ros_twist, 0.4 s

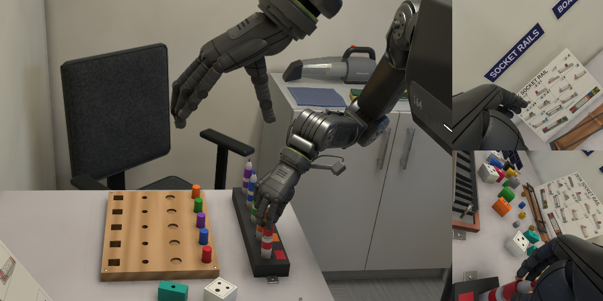R 366 -79 116, 13 -5 -99, 72 70 6, 18, tips 12 22 105, 20 52 106, 5 53 105, -8 34 51, -18 34 46. L 529 266 486, 0 0 -100, -100 0 0, 81, tips 13 10 103, 18 -89 104, 3 -90 105, -11 -90 102, -24 -88 86. Base. Camera 621 836 720, -15 -89 -43, -99 13 7

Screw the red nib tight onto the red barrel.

right_twist: {linear: {x: -0.006, y: -0.001, z: -0.006}, angular: {x: -0.08, y: -0.05, z: 1.98}}
right_gripper: {position: 0.029}
right_thumb: {thumb_x: 0.000, thumb_y: 0.000, thumb_z: 0.000}
right_index: {index_x: 0.000, index_y: 0.005, index_z: 0.000}
right_middle: {middle_x: 0.000, middle_y: 0.004, middle_z: 0.000}
right_ring: {ring_x: 0.000, ring_y: -0.001, ring_z: 0.008}
right_little: {little_x: 0.000, little_y: -0.003, little_z: 0.002}
left_twist: {linear: {x: 0.000, y: -0.002, z: 0.001}, angular: {x: 0.00, y: 0.00, z: 0.00}}
left_gripper: {position: 0.081}
left_thumb: {thumb_x: 0.000, thumb_y: 0.000, thumb_z: 0.000}
left_index: {index_x: 0.000, index_y: 0.000, index_z: 0.000}
left_middle: {middle_x: 0.000, middle_y: 0.000, middle_z: 0.000}
left_ring: {ring_x: 0.000, ring_y: 0.000, ring_z: 0.000}
left_little: {little_x: 0.000, little_y: 0.000, little_z: 0.000}
cmd_vel: {linear: {x: 0.000, y: 0.000}, angular: {z: 0.000}}
